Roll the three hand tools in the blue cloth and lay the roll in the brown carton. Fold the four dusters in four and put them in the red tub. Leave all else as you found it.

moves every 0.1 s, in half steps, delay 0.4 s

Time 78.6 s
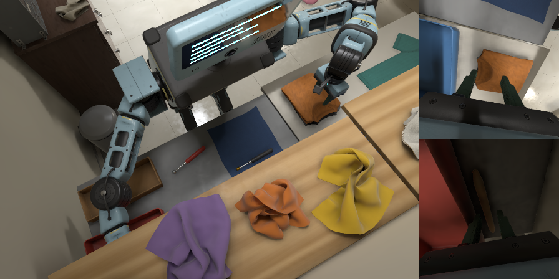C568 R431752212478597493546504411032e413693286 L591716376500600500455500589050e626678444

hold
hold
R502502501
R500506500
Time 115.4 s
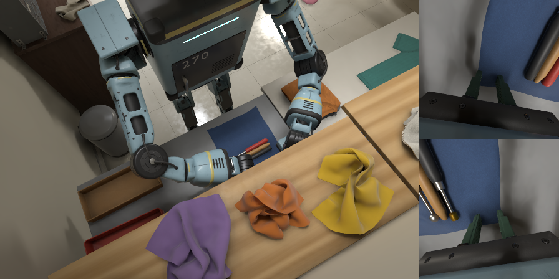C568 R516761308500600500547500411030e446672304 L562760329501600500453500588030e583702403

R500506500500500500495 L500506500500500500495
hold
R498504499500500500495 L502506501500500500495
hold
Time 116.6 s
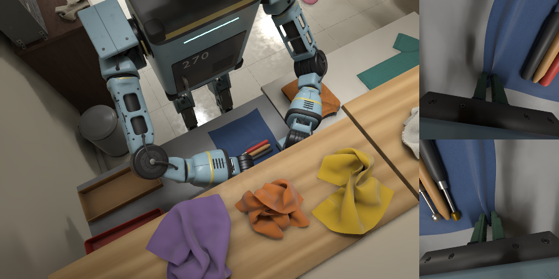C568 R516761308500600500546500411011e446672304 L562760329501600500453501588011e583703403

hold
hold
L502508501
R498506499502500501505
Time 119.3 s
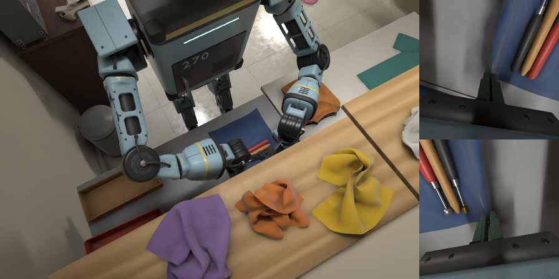C568 R514751312508599485547483413006e441667301 L559751333509599485453517587002e587703411

R488502524487500494500 L487502525486502491500
R488502524487500494500 L487502525486500491500
R489504522486500491500 L487504528485500493500
R489506522485500493500 L487504525485500493500
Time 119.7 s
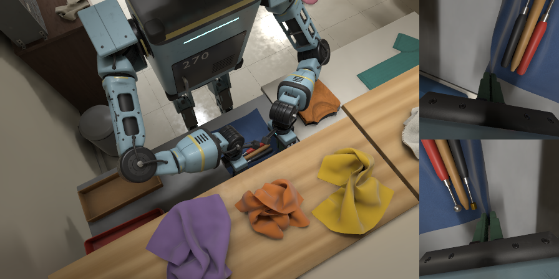C568 R511748317513596474545471416006e439667301 L556748339513596475454528584002e589705419

R490508521485500493500 L486506522485500493500
R490512521485500493500 L489510522485500493500
R489516519485500493500 L489516522485500493500
R490520518485500493500 L490520521485500493500
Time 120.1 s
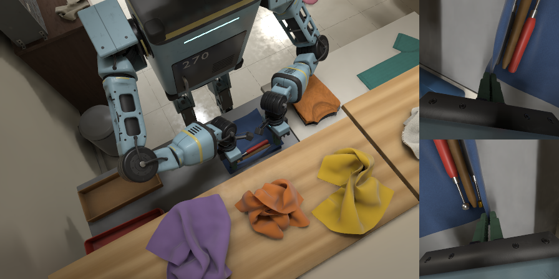C568 R509749322518592464543460419006e439669302 L553748345519592465457540581002e589706426

R491520516487500494500 L489520519487500494500
R497512510493500496500 L493514512493500496500
R499504502497500497500
hold
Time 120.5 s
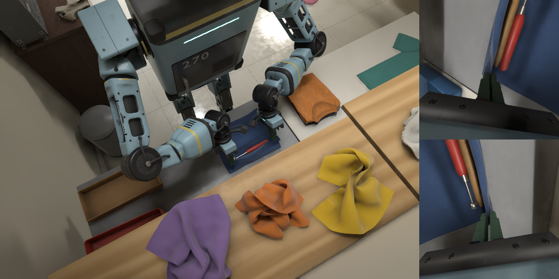C568 R506751326523586454541448425006e440675304 L551750350524586454459551576002e588708433

hold
hold
hold
R496502507498500499500 L498500506497500497500
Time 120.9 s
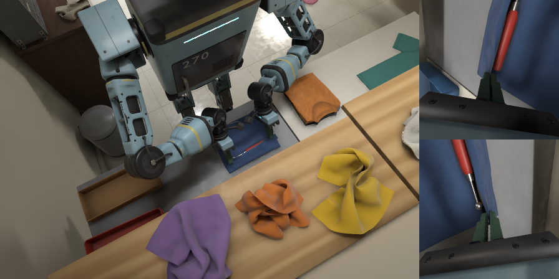C568 R506754328526581448539442428006e441678306 L549753352527582449461557572002e587709437

R494504513494500498500 L494502510493500496500
R493504515493500496500e510510506 L493504515493500496500
R493504515493500496500 L493504515493500496500
R494504513493500496500 L494504513493500496500
R494504513494500498500 L494502513494500498500
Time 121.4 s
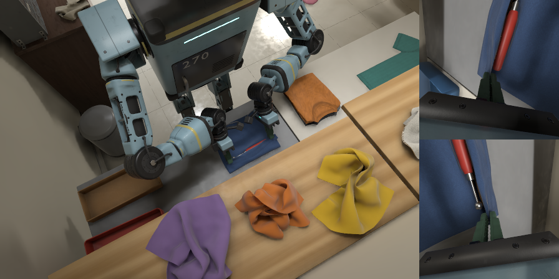C568 R505754329526581448538442428006e441679307 L549753353527581449462558572002e587709438

L495502509497500497500
hold
R500500500
hold
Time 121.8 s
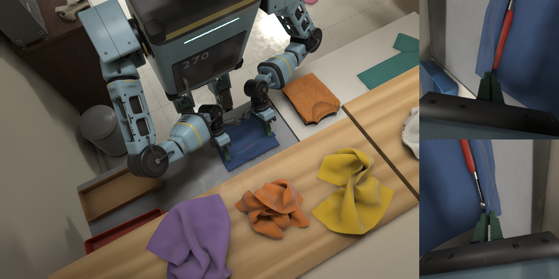C568 R504755332528577443537437432006e442682308 L548754356529578444463563568002e586709441

hold
R500500500498500499524 L500500500500500500528
hold
hold
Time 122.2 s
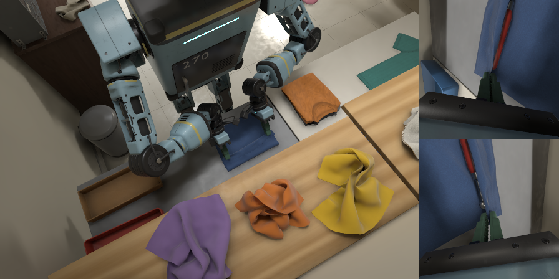C568 R503755333529577442536436433006e443683309 L547754357530577443464564567002e585710443

hold
hold
hold
hold
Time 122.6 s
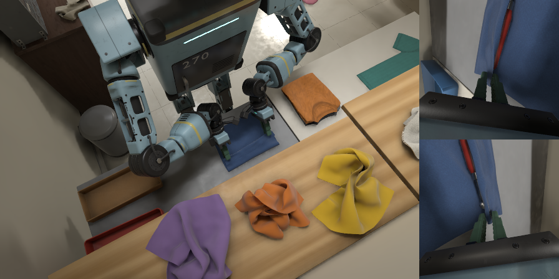C568 R503755333529576442536435433021e443683309 L547755357530577443464564568018e585710443

hold
R493486512505500504500 L495484512505500504500
R488470524509500505500 L489470522509500505500
R488466524513500506500 L488468524512500505500
R489472522515500507500 L489472522515500507500
R491478524518500510500 L492476519519500511500
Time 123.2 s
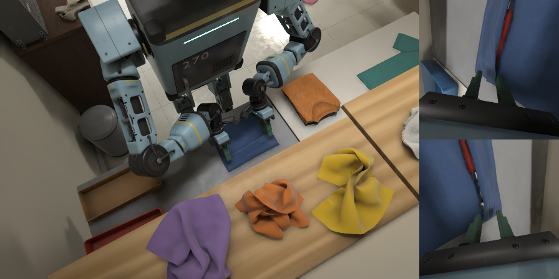C568 R503755333529576442536435433030e443683309 L547754357530577443464564568030e585710443

R491482524522500511500 L493482518522500511500
R493484520524500512500e493478489 L493486518524500512500
R496486517522500511500 L496488515522500511500
R498490512515500507500 L498492509513500506500
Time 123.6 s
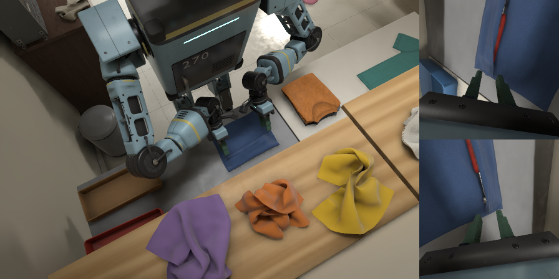C568 R500749338526582449539443427030e441680307 L545748362526583450461556573030e586709442

L499498504506500502500
R500500500 L500500500
hold
hold
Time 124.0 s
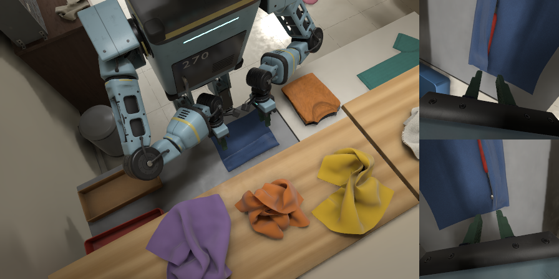C568 R499745343518592464543460419030e440676305 L543744365518592465457540581030e587709439

hold
R505500497504514498530 L510496503502500504500
R511500491510528498500 L522494505504500508500
R513500490513534497500 L526492506505502509500
R515500492514534496500 L523492506506502508500
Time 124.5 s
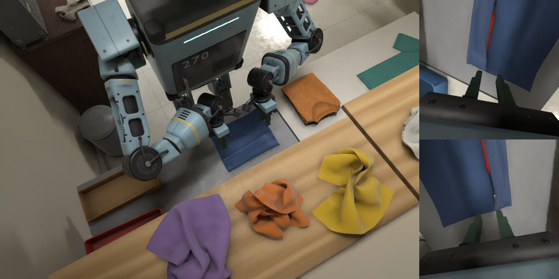C568 R499745343517593466544462418030e439676305 L543744366517593467457537582030e587709438

R516500493512532495500 L523492506506502508500
R518500494511532496500 L522492505505502509500
R521500494513532497500 L520494507505502509500
R521502494513532497500e505506504 L520494507505500509500
